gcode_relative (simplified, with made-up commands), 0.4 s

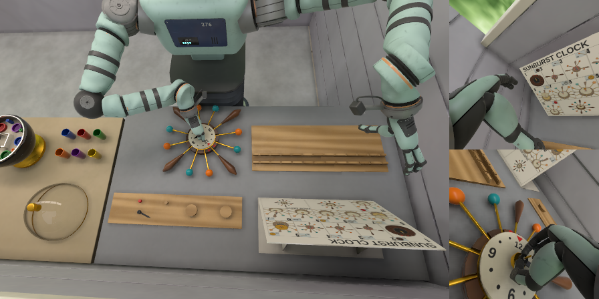R 356 -13 785, 0 1 -100, 93 36 0, 4, tips 16 26 90, 15 49 92, 5 37 54. L 530 478 1101, 0 0 -100, -80 -61 0, 81, tips 13 28 92, 18 -107 92, 4 -108 93. Base. Camera 731 146 1619, -35 -7 -93, -4 100 -6

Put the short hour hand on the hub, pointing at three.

T1 G91 G1 X-0.2 Y0.0 Z0.0 A-0.1 B0.1 C3.9 S0.0
T1 M100 (thumb) 0.0 3.6 -0.8
T1 M100 (index) 0.9 -1.6 -1.4
T1 M100 (middle) 0.0 0.0 -1.2
